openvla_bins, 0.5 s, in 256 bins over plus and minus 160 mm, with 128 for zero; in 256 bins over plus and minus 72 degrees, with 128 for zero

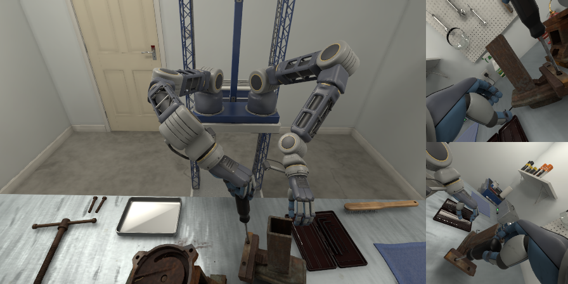R 69 126 531, 19 82 54, 89 9 -45, 14, tips 13 21 104, 13 58 105, 5 38 53, -9 36 47. L 235 216 631, -8 98 17, -8 -17 98, 30, tips 13 -18 105, 18 -61 105, 3 -60 105, -10 -61 102. Camera 667, 0 -82 -57

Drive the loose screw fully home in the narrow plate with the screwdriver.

129 129 129 143 200 174 0 128 128 128 128 128 128 128 128 128 128 128 128 128 128 128 128 128 128 96 128 128 128 128 128 128 128 128 128 128 128 128
